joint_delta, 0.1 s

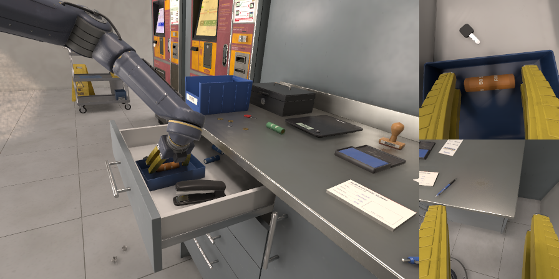R joints -53 59 77 126 -123 80 -4, 372 -638 379, 75 -1 -66, -16 -97 -16, 110. L joints 79 18 -121 84 -152 106 119, 619 234 26, 17 59 -79, 96 -27 0, 90. Camera 193 -355 425, 67 63 -39, 70 -71 5

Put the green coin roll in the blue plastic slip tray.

L524508499528505514494499
